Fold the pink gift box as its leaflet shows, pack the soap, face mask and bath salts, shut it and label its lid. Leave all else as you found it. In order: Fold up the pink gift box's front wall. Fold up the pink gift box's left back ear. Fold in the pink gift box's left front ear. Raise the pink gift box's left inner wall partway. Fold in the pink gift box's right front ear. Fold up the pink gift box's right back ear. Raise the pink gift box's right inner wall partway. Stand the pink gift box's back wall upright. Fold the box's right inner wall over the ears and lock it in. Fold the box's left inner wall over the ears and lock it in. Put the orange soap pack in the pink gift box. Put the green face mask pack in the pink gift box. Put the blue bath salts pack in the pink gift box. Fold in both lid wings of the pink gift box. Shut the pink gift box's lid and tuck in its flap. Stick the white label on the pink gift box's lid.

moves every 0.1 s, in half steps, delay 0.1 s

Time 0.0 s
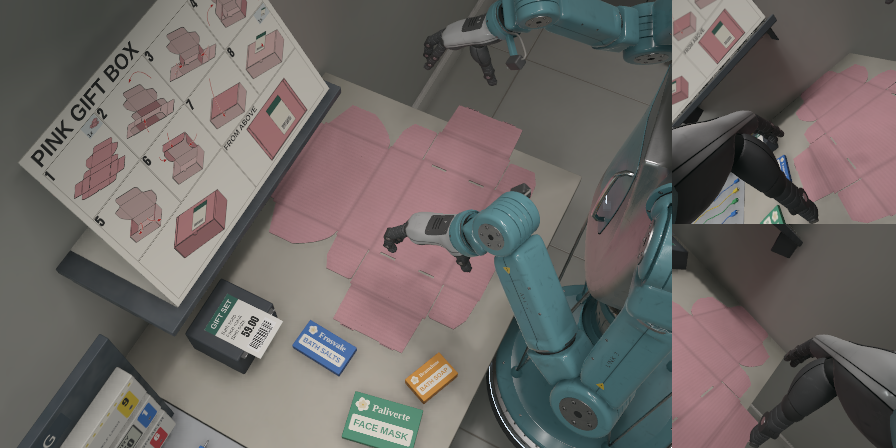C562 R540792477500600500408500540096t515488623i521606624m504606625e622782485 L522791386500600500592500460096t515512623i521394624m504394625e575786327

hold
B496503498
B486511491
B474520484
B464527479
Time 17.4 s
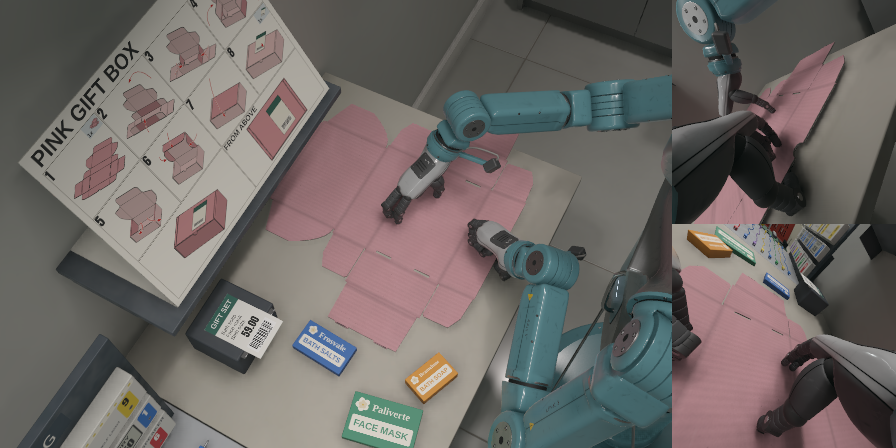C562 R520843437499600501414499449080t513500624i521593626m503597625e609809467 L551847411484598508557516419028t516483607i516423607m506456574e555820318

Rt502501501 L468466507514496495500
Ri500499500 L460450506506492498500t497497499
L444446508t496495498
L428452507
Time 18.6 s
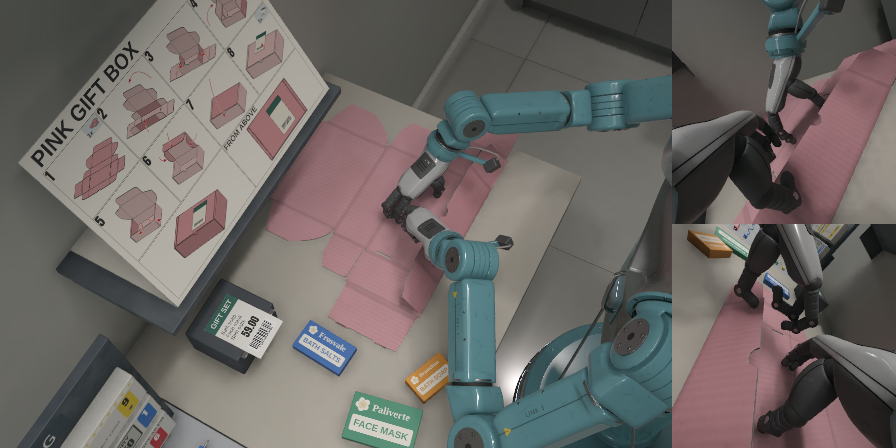C562 R521843437499600500414499449080t513500624i521593625m504597625e608809467 L520835414489598517556520419025t512480605i516423607m506456574e539808315

Rm501499500 L455454482500546500500t500502500
Rt502504501i500499500m501498501 L435470483500546500500t502502501
Rt502503501 L412492489500540500500t505503501
Ri500500499 L400512492500532500500
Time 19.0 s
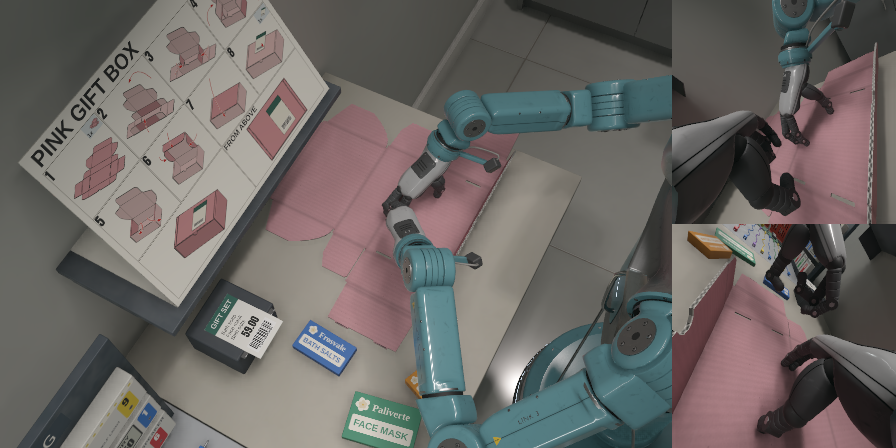C562 R521843437499600500414499449080t513500624i521592626m504597625e609809467 L510827410494598519529520406026t511481606i516423607m506456574e530796308

Rt503502500m500499500 L400532494496524504500
Rt503503500 L408548496492518510500
L416558497490514512500
Rt503502501 L422558497490510512500
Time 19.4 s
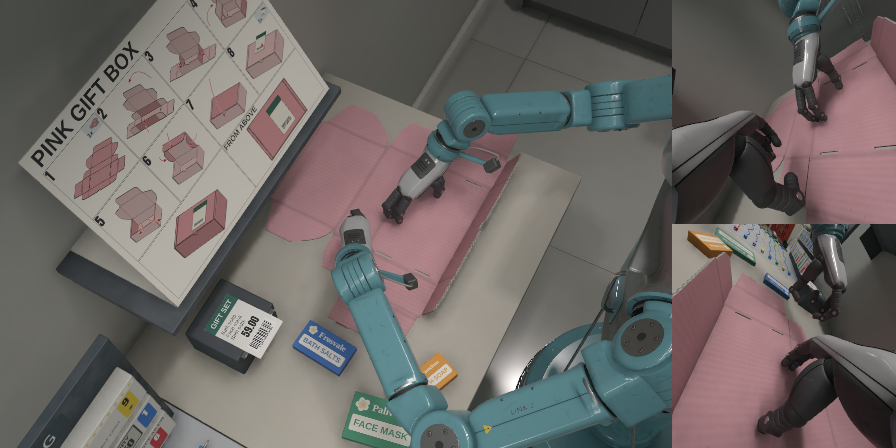C562 R521843437499600500414499449080t513500624i521592625m504597624e609809467 L490833408495598517510517402028t516483606i516423607m506456574e525790313

L448542498492506508500
Rt502501501i500501501 L476520499
L492506500498500502500
Ri500501500
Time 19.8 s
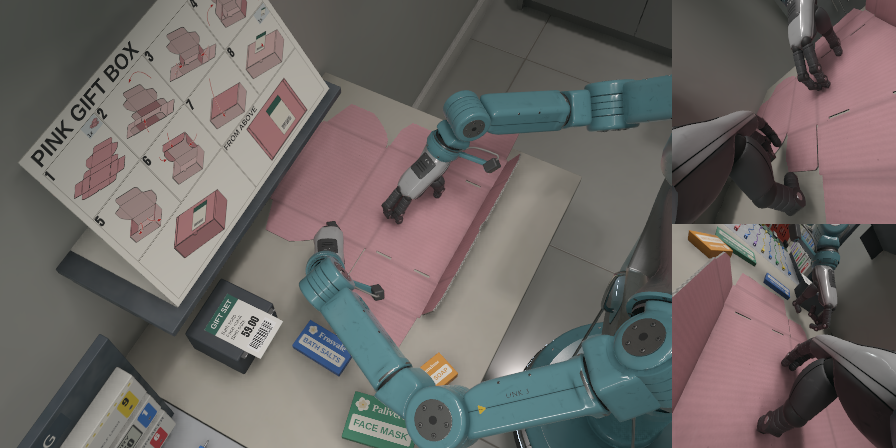C562 R521843437499600500414499449080t513500624i521592625m504597624e608809467 L479841407490599512504513401028t516483606i516423607m506456574e524791321

hold
hold
R508534502500500498500
hold
L498506500
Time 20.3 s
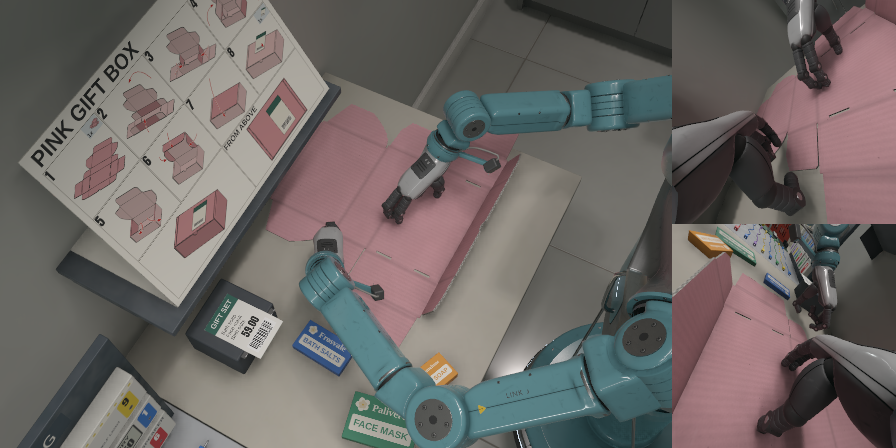C562 R521843437499600501414499449080t513500624i521592625m504596625e608809467 L479841407490599512504512401028t516483606i516423607m506456574e524791321

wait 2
Rt503500500
hold
L498506502
L500522504
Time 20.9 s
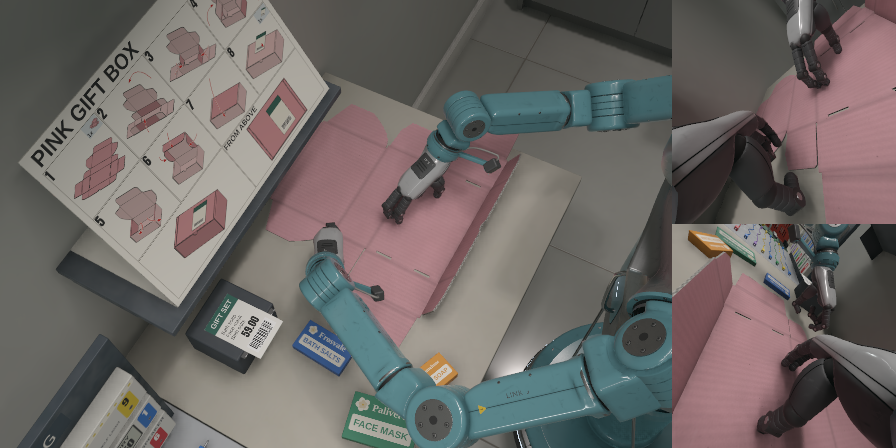C562 R521843437499600501414499449080t513500624i521592625m504596625e609809467 L479842407490599512504512401028t516483606i516423607m506456574e524791321

L502538506
L502534506
L500522506
L502512510
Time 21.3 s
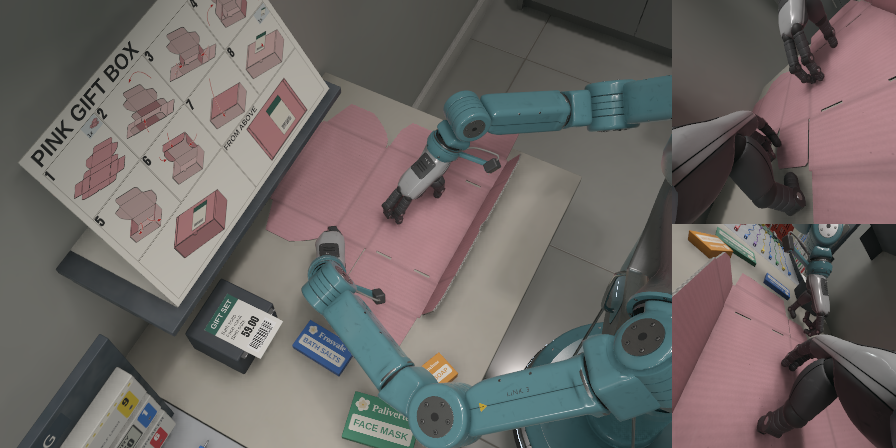C562 R521843437499600500414499449080t513500624i521592625m504596625e609809467 L479847408490599512504512401028t516483606i516423607m506456574e525793323

L505510514
L509510516
L509508516498500500500
L508500512490500506500t502501500
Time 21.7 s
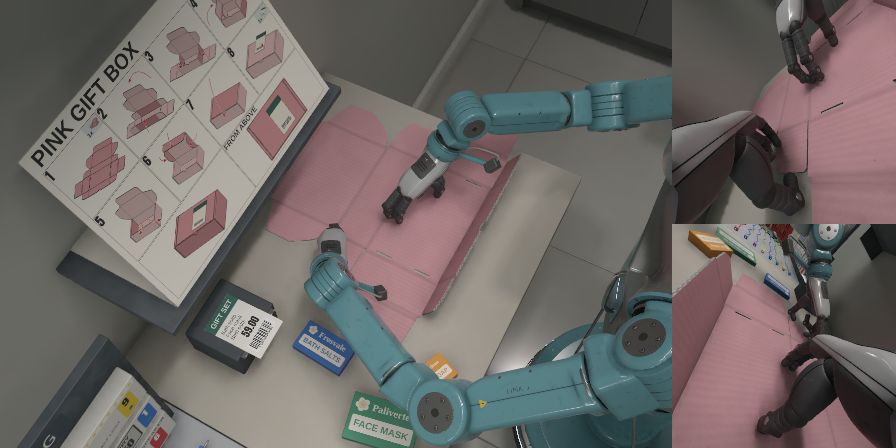C562 R521843437499600501414499449080t513500624i521592625m504596625e609809467 L480847410490599512504512401028t515483606i516423607m506456574e525794324

L508490512482502511500
L507482514473502515500t504500500
L507478516469500517500
L509478518469500519500t505499499
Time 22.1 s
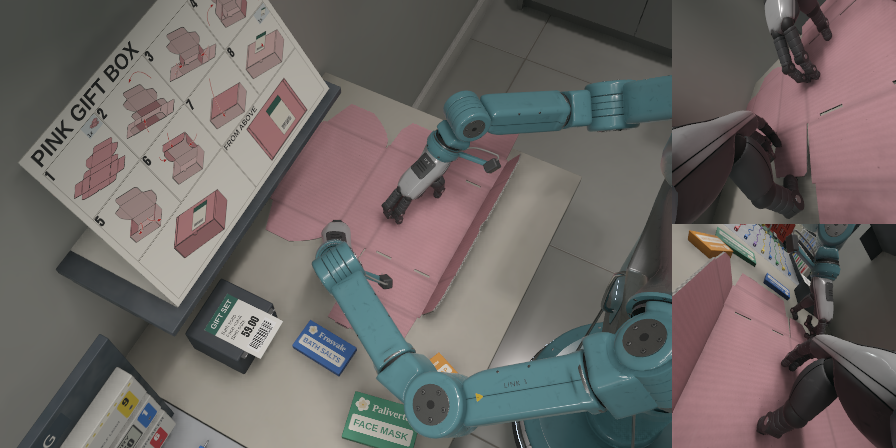C562 R520843437499600500414499449080t513499624i521592625m504596625e609809467 L481846411482598499503499400030t514484607i516423607m506456574e523791327

L509478518471500517500t505498499
L504488508494498504500
L498498496518498489500t505497498
L493506486531500481500t504497498e506510456
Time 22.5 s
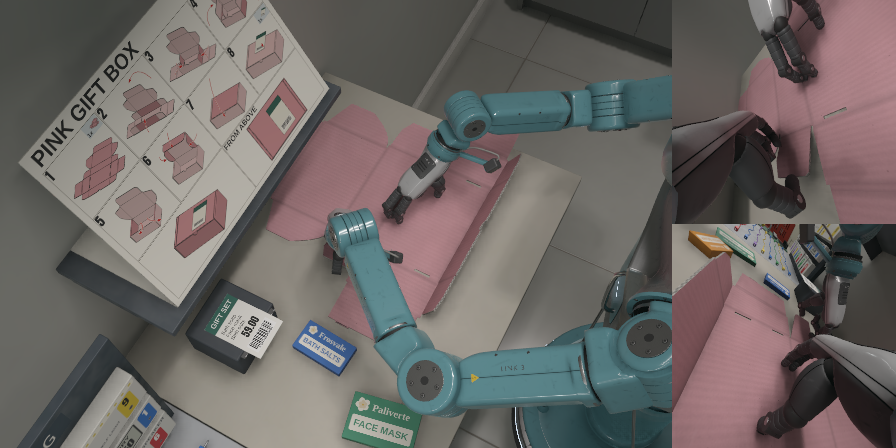C562 R521843437499600500414499449080t513499624i521592625m504596625e609809467 L481841412473595483504484401030t516485608i516423607m506456574e521787332

L489506484535500479500t502498499
L485506481535498479500t498501500
L487510481531500481500t497501500
L490526488518500489500
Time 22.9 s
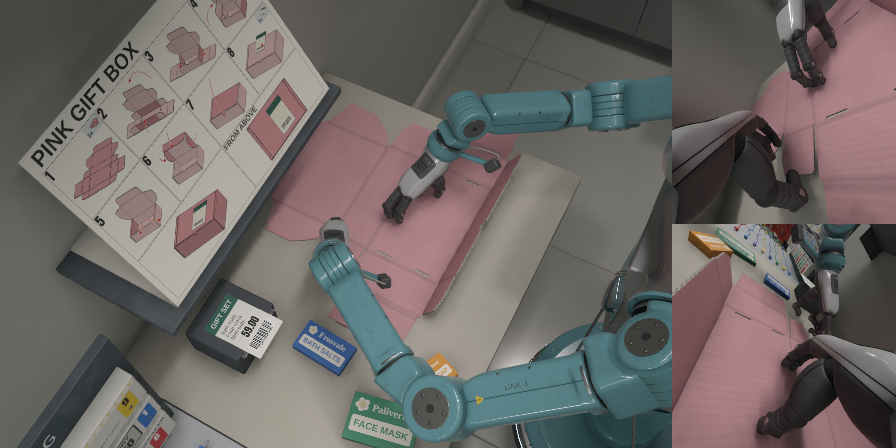C562 R521843437499600500414499449080t513499624i521592625m504596625e609809467 L480842410487599507503507400027t519482606i516423607m506456574e523790323

L496542498
L504532512t499501500
L507512518502500498500
L509500520508502490500
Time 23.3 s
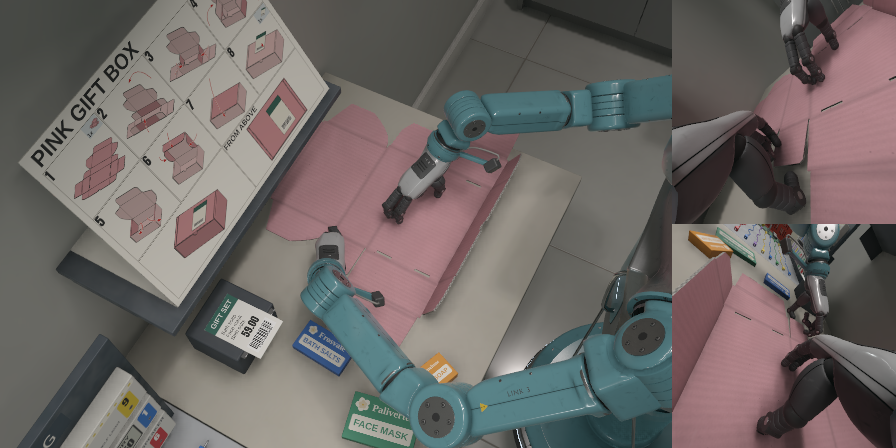C562 R521843437499600500414499449080t513499624i521592625m504596625e609809467 L480847409491598515504516401027t516482606i516423607m506456574e525794323

L509492520513504484500
L511472522508508488500t501501500
L517452531502510494500
L519446537498510498500t501500500
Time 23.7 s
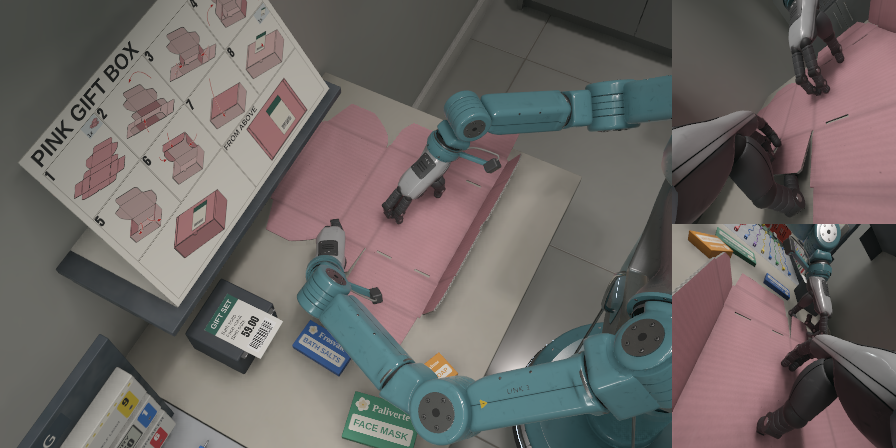C562 R521843437498600500414499449080t513499624i521591625m504595625e609809467 L482844413499598522502522402029t515484607i516423607m506456574e526794326

L526452545498510498500
L532466555498510500500
L536482563500510500500e494490540
L536504563500508500500e500496546
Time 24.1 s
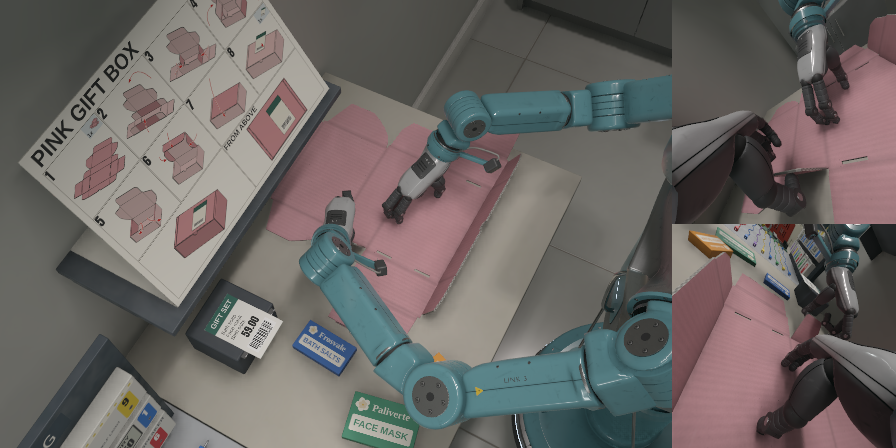C562 R521843437499600500414499449080t513499624i521592625m504596625e609809467 L488834422502598521495521402029t516484607i516423607m506456574e523790331

L534522561500508500500
L530536551500508500500
L523544539500508500500t501499500
L513540525
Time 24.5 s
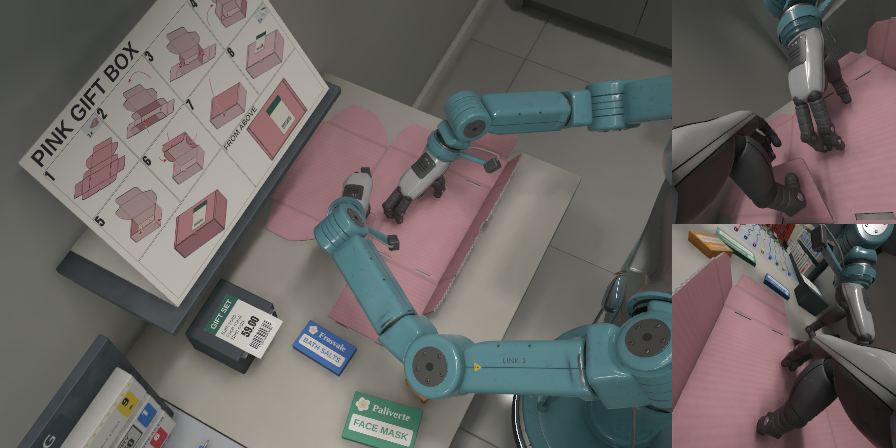C562 R521843437499600500414499449080t513499624i521592625m504596625e609809467 L495837435503598521489521403029t516484607i516423607m506456574e525791341

L508524512t500499500
L504484496
L505444484
L505424474502500498500
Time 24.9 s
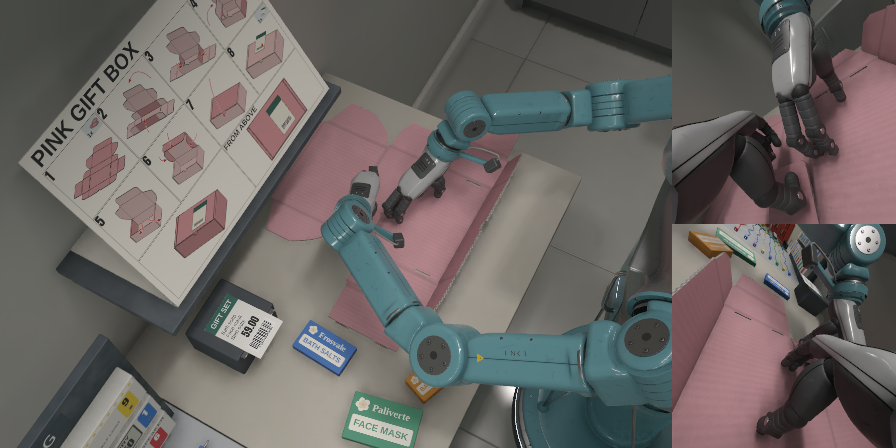C562 R521843437499600500414499449080t513499624i521592625m504596625e609809467 L498840437503598520487521403028t516483607i516423607m506456574e526792344

L511422466504498498500t499503501i499498501
L522432453510494498500t499508509i499492510
L532442439514492497500t499511515i499487518e496498400
L543452428518492497500t500516515i500487515
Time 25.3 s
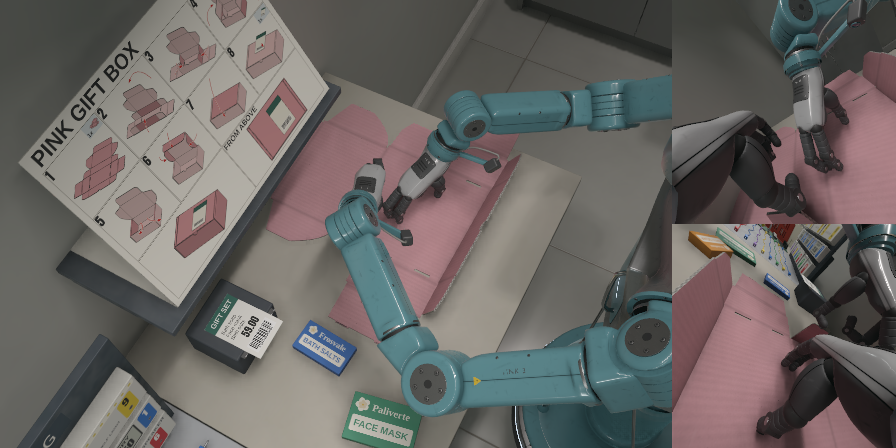C562 R521843437499600500414499449080t513499624i521592625m504596625e609809467 L501824430502597524489524404032t516485609i515420610m506456574e523790331

L547458424520492497500t500518509i500486507
L549470424520490497500t502517503i500489501
L549486426518492497500t501510500i501489499
L549506426516494497500t499506499i500493499
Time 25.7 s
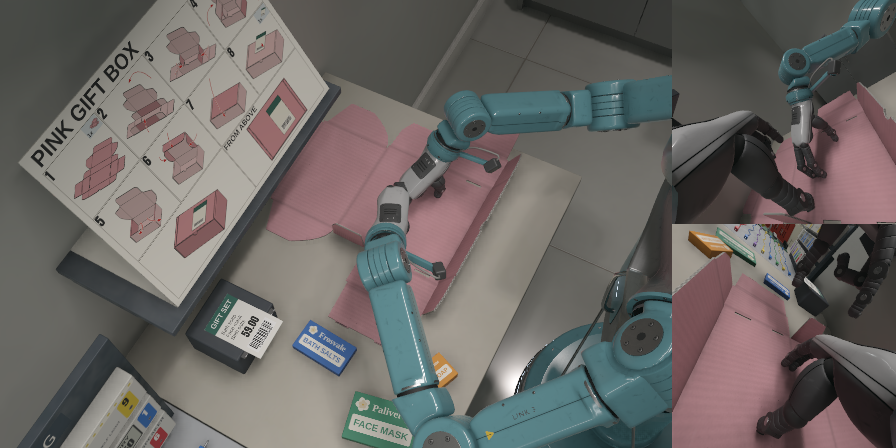C562 R521843437499600500414499449080t513499624i521592625m504596625e609809467 L511814414501593538496538407062t516506624i515401625m506456574e526790306

L549520426514494499500
L549530428514494499500
L547532432512494498500
L538528443510494498500
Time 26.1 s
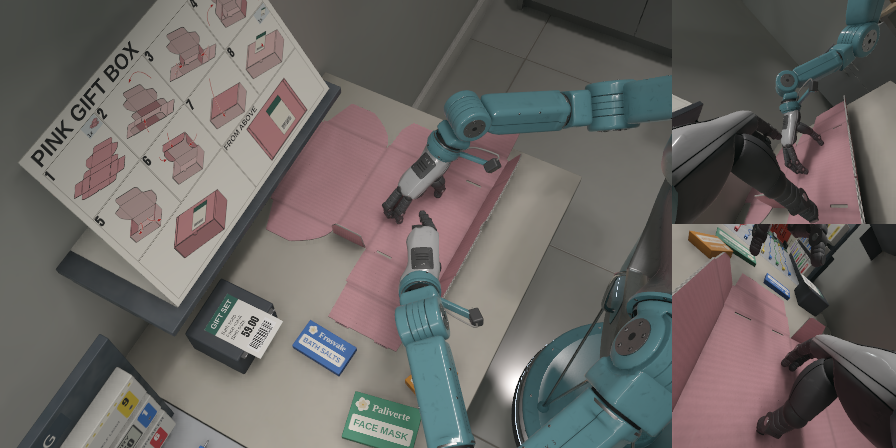C562 R521843437499600500414499449080t513499624i521592625m504596625e609809467 L522817399500588548501548412071t515512623i515395624m506456574e537787285

L528520459506496500500
L513512480
hold
L498502502500500498500
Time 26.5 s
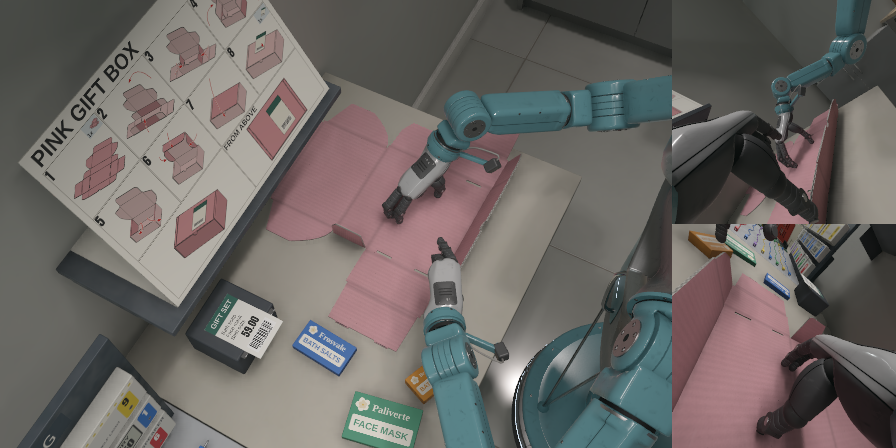C562 R521843437499600500414499449080t513499624i521592625m504596625e609809467 L529821390498585553503553415071t515512623i515396624m506456574e543781275

hold
L496502500
hold
hold
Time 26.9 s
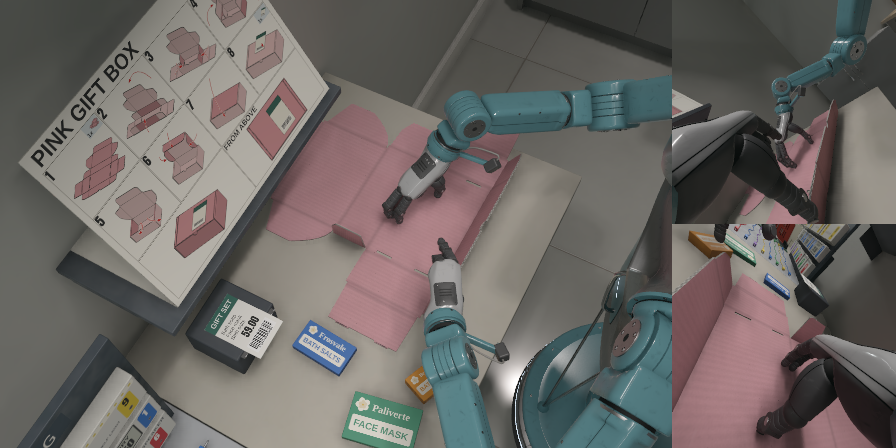C562 R521843437499600500414499449080t513499624i521592625m504596625e609809467 L529821390498585553504553415071t515512623i515396624m506456574e543781275

L494532510
L489562518
L487574520
L483568519500502500500
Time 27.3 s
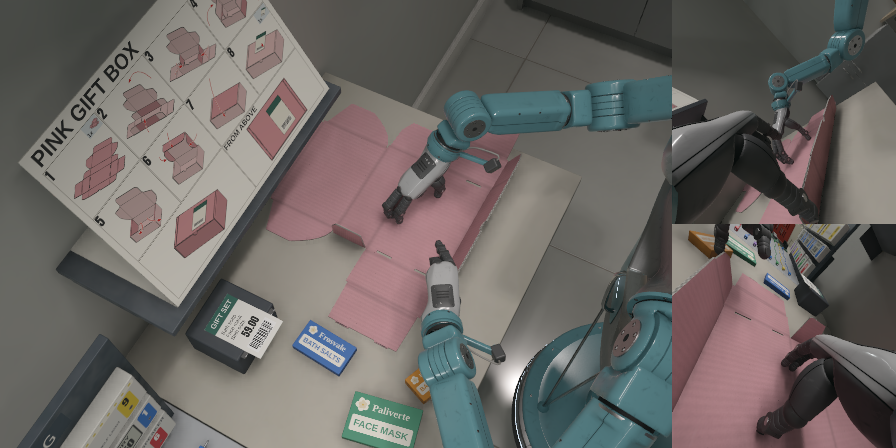C562 R521843437499600500414499449080t513499624i521592625m504596625e609809467 L528827391499585553504553415071t515512623i515396624m506456574e543785277

L471536527500508500500
L459502536500514500500
L456480548500522500500
L468472557500530500500
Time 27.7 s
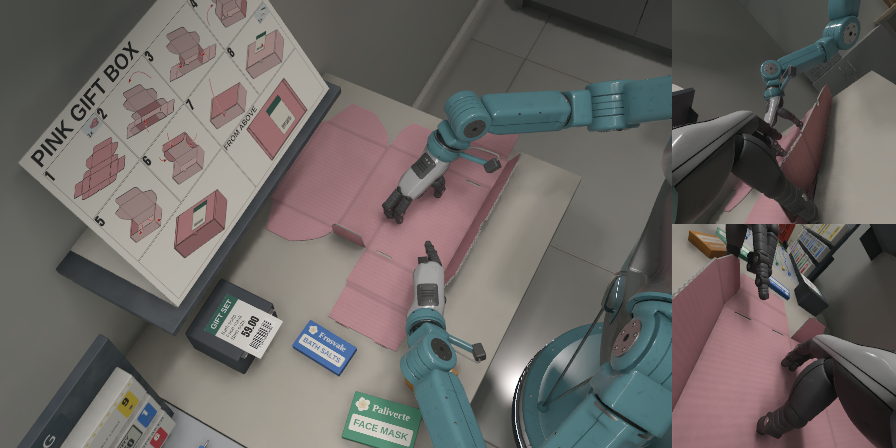C562 R521843437499600500414499449080t513499624i521592625m504596625e609809467 L523835397502585553499553415071t515512623i515396624m506456574e542794285

L485474565500534500500
L503480568500534502500e463510585
L521490567500532500500
L536498559500530500500
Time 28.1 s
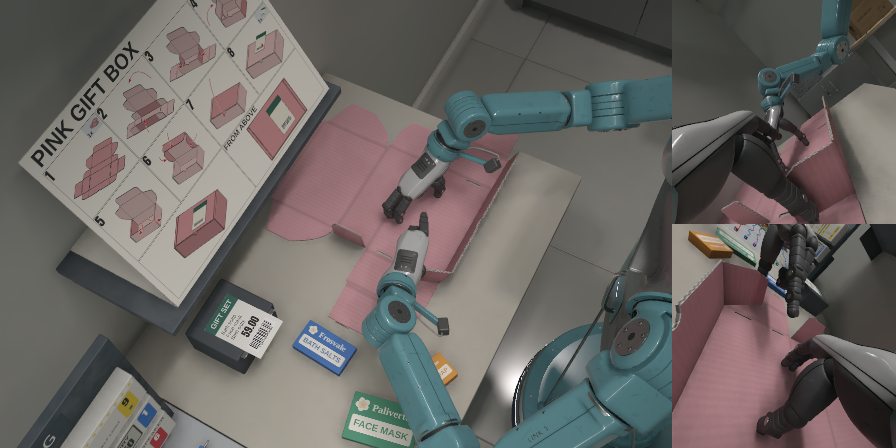C562 R521843437499600500414499449080t513499624i521592625m504596625e609809467 L520829410514584552479554418072t516513623i515396624m506456574e535799302

L550506548500530500500
L555512536500528500500
L551516524498524500500t500498501
L540512514500518500500
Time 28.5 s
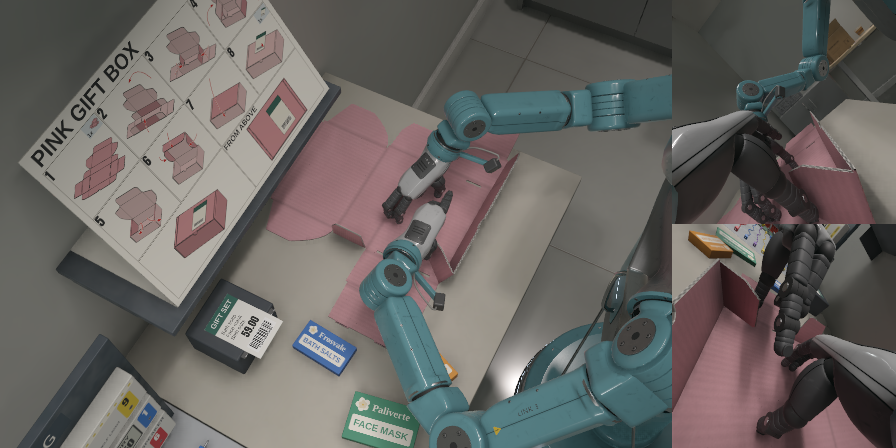C562 R521843437499600500414499449080t513499624i521592625m504596625e609809467 L530830420525584547461554425072t515513623i515396624m506456574e533801315

L530508505500514500500
L520500501500510500500
L502470498500506498500
L486440493t500495502i500504501
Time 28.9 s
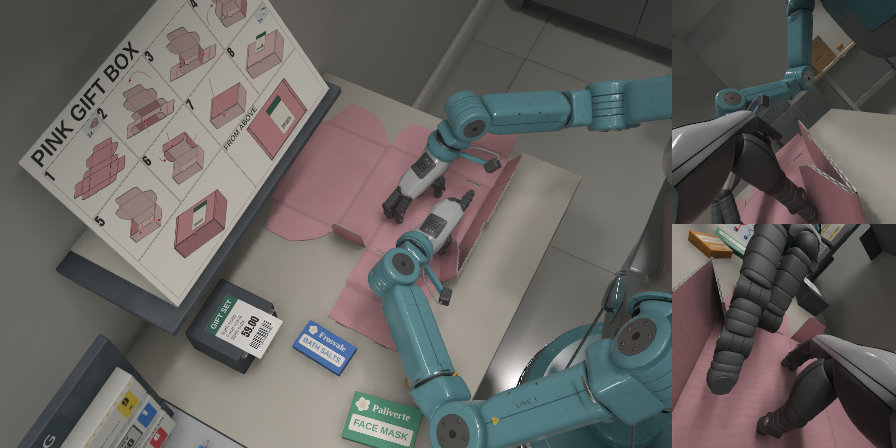C562 R521843437499600500414499449080t513499624i521592625m504596625e609809467 L538831421529585544453553430071t515512623i515396624m506456574e533803319

L470426489498498500500t500490501i500509501e471462485
L463432481496492502500t500488501i500513501
L451456464492482502500t500489500
L442480448488474504500t500491496i500509492
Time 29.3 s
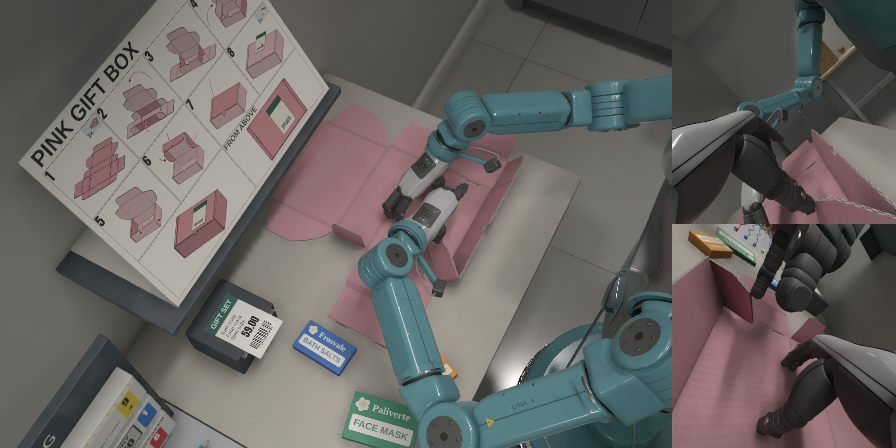C562 R521843437499600500414499449080t513499624i521592625m504596625e609809467 L533817419529585543454552428057t515503625i515405626m506456574e528796316

L434498437484468505500t500489489i500510485
L430508433482464505500t501488483i501511483
L431512431482462505500t501491486i500504492
L430514433484464507500t500496492i500503495e508458436
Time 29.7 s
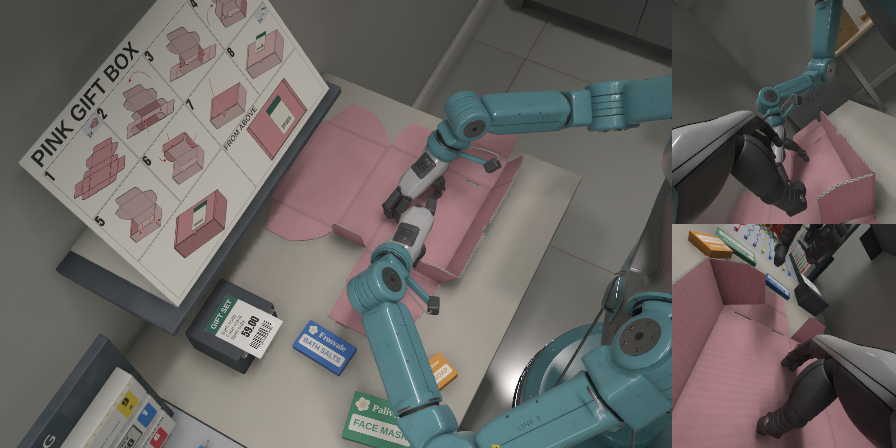C562 R521843437499600500414499449080t513499624i521592625m504596625e609809467 L520815405516591539470542414036t516489615i515420612m506456574e528789302

L436522440484468507500t499499500i500501500
L442534446484474507500t500495500i501506497m500500498
L448548454484480507500t500499500i500500499m500500499
L451556460484484509500t501495498i501504499m500500498
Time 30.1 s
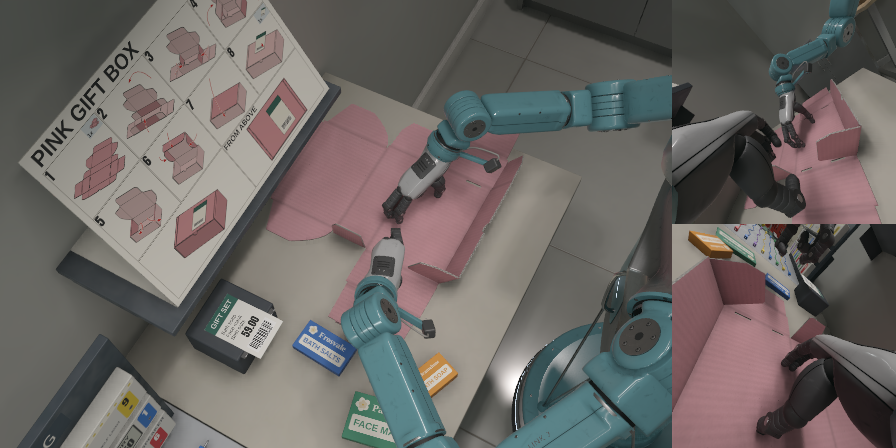C562 R521843437499600500414499449080t513499624i521592625m504596625e609809467 L506820391503595530490530405029t515484609i516423609m506456574e530782291

L455560464486486509500t501501498i500498500m500500501
L457562466486488507500t500501499
L457564464486488507500
L459560468486490507500
